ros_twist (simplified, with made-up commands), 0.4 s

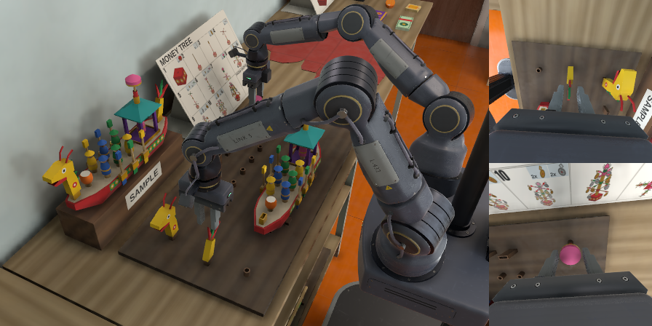R 645 -296 866, 0 0 -100, 0 -100 0, 47. L 487 301 929, 0 0 -100, 100 -1 0, 25. Base. Camera 81 943 1746, 33 -68 -65, -90 -44 0

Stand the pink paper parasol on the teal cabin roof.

right_twist: {linear: {x: 0.001, y: -0.001, z: -0.008}, angular: {x: 0.00, y: -0.01, z: 0.00}}
right_gripper: {position: 0.047}
left_twist: {linear: {x: 0.000, y: 0.000, z: 0.000}, angular: {x: 0.00, y: 0.00, z: 0.00}}
left_gripper: {position: 0.025}
cmd_vel: {linear: {x: 0.000, y: 0.000}, angular: {z: 0.000}}
